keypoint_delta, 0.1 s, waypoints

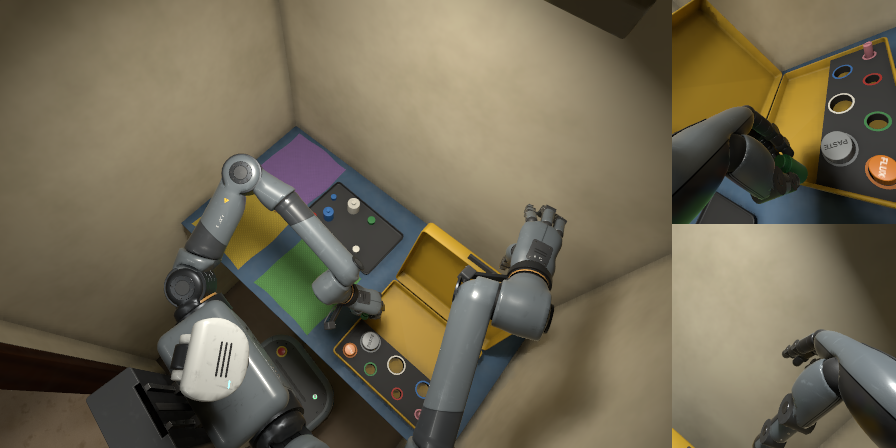R 352 696 294, 24 88 41, 46 -47 75, 96, tips 17 -13 122, 29 106 123, 6 107 125, -18 107 121. L 86 1143 250, -1 100 0, -100 -1 6, 19, tips 17 -27 124, 25 -62 125, 6 -62 125, -14 -43 56. Camera 1261, 0 91 42, 100 0 0

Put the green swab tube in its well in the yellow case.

R501501500t500500500i500500500m500500500r500500500 L509499417516501501487501497t502483496i499510497m500507497r500500500
